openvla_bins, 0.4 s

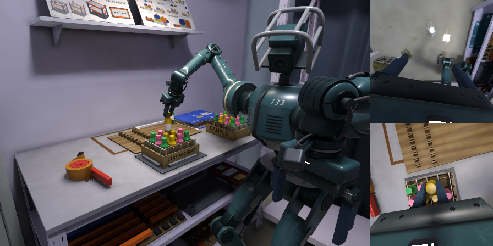R -87 -47 1159, -29 76 58, 74 -20 64, 23. L 215 161 406, 0 96 29, -46 -26 85, 110. Base. Camera 512, 0 -96 -29

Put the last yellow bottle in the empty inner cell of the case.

128 142 131 128 128 128 46 128 128 128 128 128 128 255 128 128 128
